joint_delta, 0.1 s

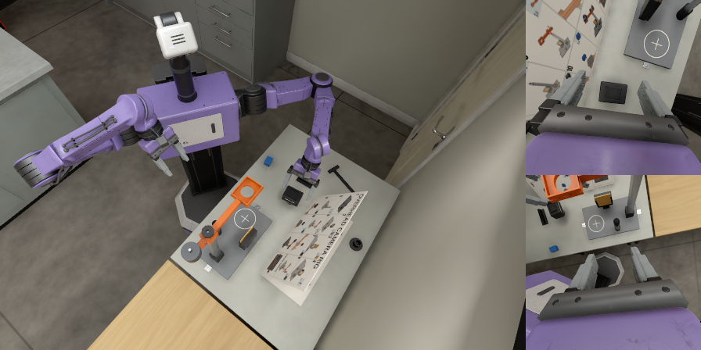R joints 120 51 117 132 77 118 18, 308 -96 384, 39 25 -89, 53 -85 0, 60. L joints 110 96 76 129 78 81 -42, 428 305 168, 31 -37 -88, -77 -64 0, 94. Torso joints 766. Base. Camera 812 -30 1166, -43 20 -88, 34 94 5

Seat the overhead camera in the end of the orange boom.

R500500499500499500500500 L476592477544467488472500 B500500500
